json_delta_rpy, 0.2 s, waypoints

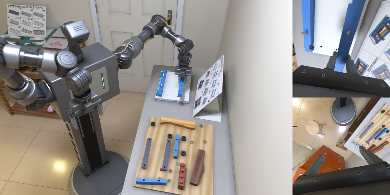R 364 -131 495, 0 0 -100, 0 100 0, 110. L 144 688 138, 0 -1 -100, 77 64 0, 28. Base. Camera 1091 -396 1282, -58 46 -67, 63 77 -1

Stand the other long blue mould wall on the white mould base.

{"right": {"position": {"x": 0.3, "y": 0.0, "z": -0.1}}, "left": {"position": {"x": -13.5, "y": 62.8, "z": -16.3}, "rotation": {"roll": 0.6, "pitch": 0.1, "yaw": 0.9}, "grip": 0.14}}
